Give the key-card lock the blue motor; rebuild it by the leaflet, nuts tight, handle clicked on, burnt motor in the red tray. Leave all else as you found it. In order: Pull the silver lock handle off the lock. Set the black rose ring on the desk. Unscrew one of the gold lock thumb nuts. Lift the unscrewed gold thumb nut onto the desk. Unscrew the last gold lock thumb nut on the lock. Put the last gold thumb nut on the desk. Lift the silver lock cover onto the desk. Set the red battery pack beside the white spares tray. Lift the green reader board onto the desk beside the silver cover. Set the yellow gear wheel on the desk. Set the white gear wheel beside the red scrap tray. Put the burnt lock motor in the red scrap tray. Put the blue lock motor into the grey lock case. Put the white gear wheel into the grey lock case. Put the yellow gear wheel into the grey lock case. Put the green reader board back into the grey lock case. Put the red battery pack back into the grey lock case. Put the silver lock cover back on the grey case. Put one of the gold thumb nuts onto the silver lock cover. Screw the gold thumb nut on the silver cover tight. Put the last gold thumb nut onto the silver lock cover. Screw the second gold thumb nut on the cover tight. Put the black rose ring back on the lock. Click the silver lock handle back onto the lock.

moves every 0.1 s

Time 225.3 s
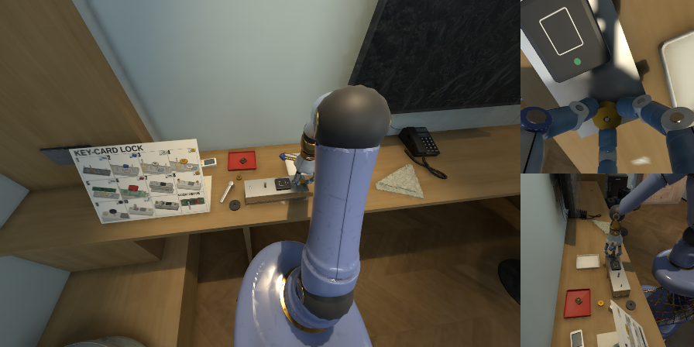C550 R542652370500600500578501562021t500482647i516509646m484510646e533535309

R500499500501560500500
R500499500500561500500e484503501
R500500500500562500500
R500499500500562500500
R501499499500561500500
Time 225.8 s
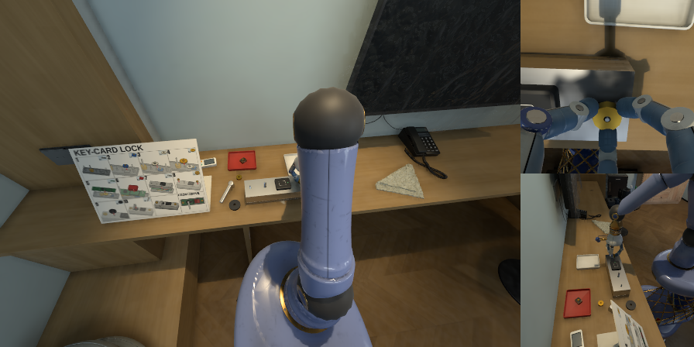C550 R542652370500600500590500456021t500482646i516509646m484510646e525537309

R501500499500560500500m511490493
R500500499500560500500
R500499500500557500500t500508496i490496495m508493495
R500499500500540500500t500503499i497498499m503498499
R500500500500516500500t500499500i501500500m500501500
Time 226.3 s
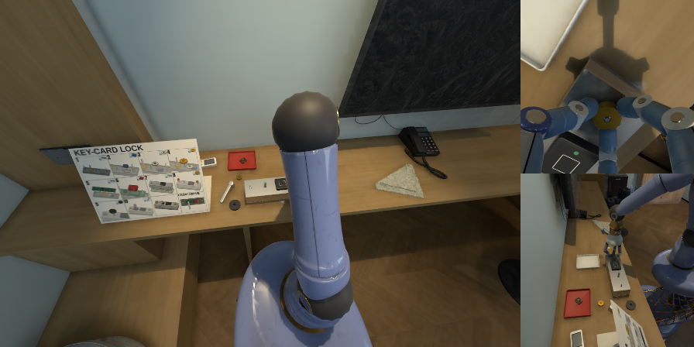C550 R543652370500600500522500402022t500482647i517509646m484511646e518538310

R500500499500481500500t500499500i501500500m499500500
R500500499500454500500t500498500i501501500m498500500
R499499500500441500500t500498500i502501500m498501500
R500499500500439500500t500495499i504503500m495503500
R500499500500439500500m496502500
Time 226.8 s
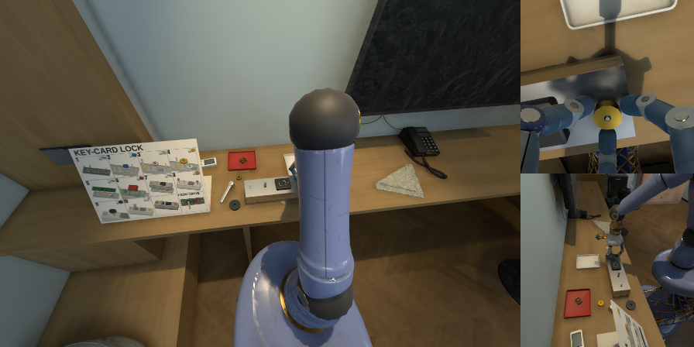C550 R542652370500600500583500445029t500478647i519511646m481512646e524537309

R500500500500439500500i503502500
R500500500500439500500
R500500500500439500500
R500500500500439500500
R500500500500439500500
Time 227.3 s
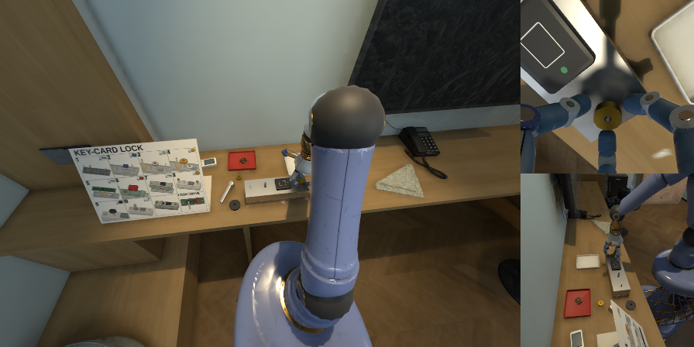C550 R542652370500600500579500561035t500474646i522513647m478513646e531536309

R500499500500440500500
R500499500500440500500
R500500500500440499500
R500500500500440499500
R500500500499440500500
